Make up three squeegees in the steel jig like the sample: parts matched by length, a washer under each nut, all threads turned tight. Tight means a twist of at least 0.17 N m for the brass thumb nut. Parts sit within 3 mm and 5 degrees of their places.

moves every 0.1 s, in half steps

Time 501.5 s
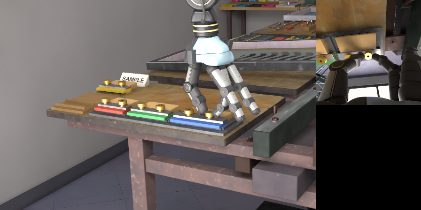C517 R526591556502600498567498426019t500477676i530609669m500520678r470609669e447438574

R500500500500602500500
R500502500500600500500
R500500500500598500500
R500500500499598502500
R500502500499598502500e501530560
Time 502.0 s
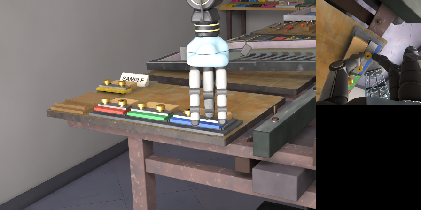C517 R526591556499600498480498402019t500477676i530609669m500520678r470609669e447443588

R500500500498596499500
R500500500498596499500
R500502500500596500500
R500502500500598500500
R500500500500596500500
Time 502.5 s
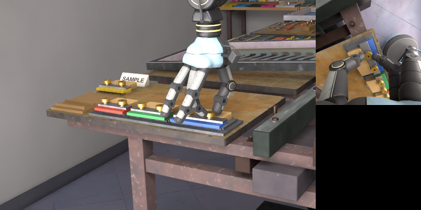C517 R526591556498600499410498456019t500478676i530609669m500520678r470609669e447451601

R500500500500584500500
R500502500500566500500
R500500500500538500500
R500500500500514500500
hold
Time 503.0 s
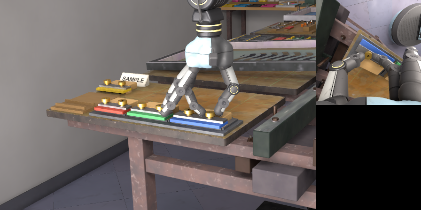C517 R526591556498600500400498505019t500478676i530609669m500520678r470609669e447456607

hold
R500500500500494500500t500503500i500504497m500496499
R500500500500486500500t500501500i500501499m500499500
R500500500500472500500t500499500i500501500m500501500
R500500500500456500500
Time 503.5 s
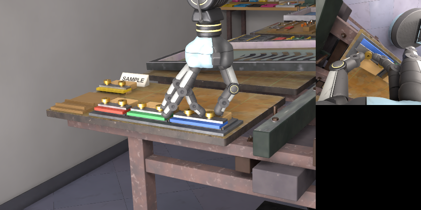C517 R526591557498600500400498493020t500477676i530607671m500521679r470609669e447454606

R499500497500434500500t500498500m500501500e502484477
R499500497500416500500i500501500m500501500
R500500500500406500500t500496500m500503500
R500500500500402500500
R500498500500402500500i500501500r500501499
